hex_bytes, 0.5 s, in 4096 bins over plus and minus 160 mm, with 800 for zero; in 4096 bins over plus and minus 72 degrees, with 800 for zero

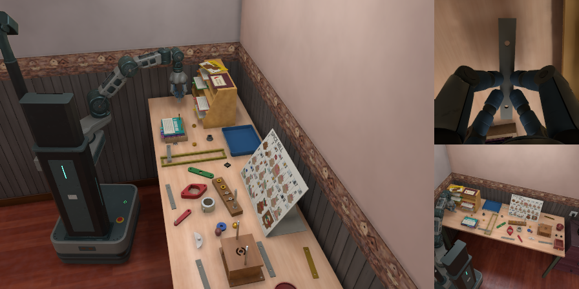R -221 1092 1930, 1 100 0, 72 0 -69, 20, tips 0 -19 158, 20 0 158, 0 20 158, -20 0 158. Base. Camera 1184, 1 61 79, 100 -1 0

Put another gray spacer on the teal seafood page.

532A6E68C7FF80B7A8F82800800800800800800800800800800800800800800800
